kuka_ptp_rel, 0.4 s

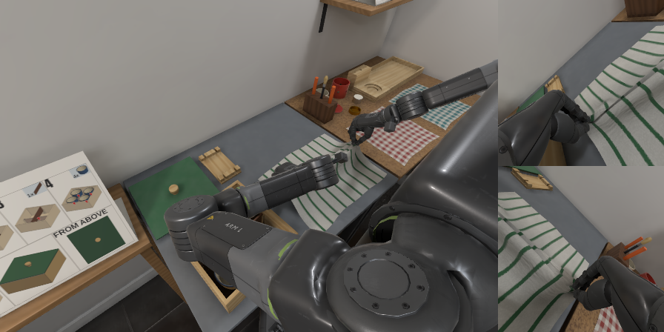R joints 41 94 -86 121 20 -22 65, 305 -406 65, 0 0 -100, 99 15 0, 0, tips 15 38 124, 24 49 125, 6 50 124, -10 42 56, -22 41 51. L joints 59 12 -101 113 18 -91 97, 326 -57 64, 0 -1 -100, -99 15 0, 0, tips 17 -38 124, 25 -50 126, 6 -45 124, -10 -42 57, -22 -41 51. Torso joints 374. Base. Camera 60 329 692, 50 -42 -75, -66 -75 -2

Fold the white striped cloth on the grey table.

R: PTP_REL {A1 3.23, A2 -4.21, A3 9.63, A4 -3.82, A5 24.94, A6 -6.97, A7 -21.56}
L: PTP_REL {A1 5.93, A2 1.39, A3 5.23, A4 -4.33, A5 7.62, A6 4.39, A7 -6.33}
L: SET_ring({ring_x 0.2, ring_y -0.8, ring_z -1.0})
